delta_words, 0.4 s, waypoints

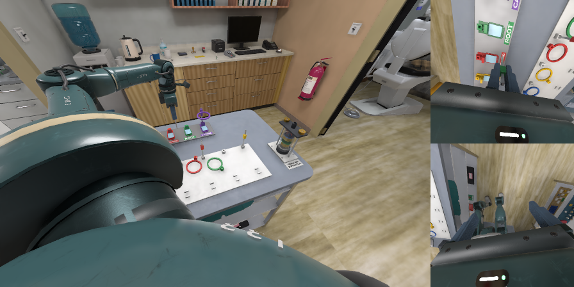R 388 186 -23, 0 100 0, 69 0 -72, 110. L -198 384 590, 0 100 -2, 33 -1 -95, 12. Base. Head 46 44. Camera 545, 0 69 72, 100 0 0

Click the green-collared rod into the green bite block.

R right 0 L right 27 down 20 away 85 tipaway 1 tipleft 1 close 12 B500500500
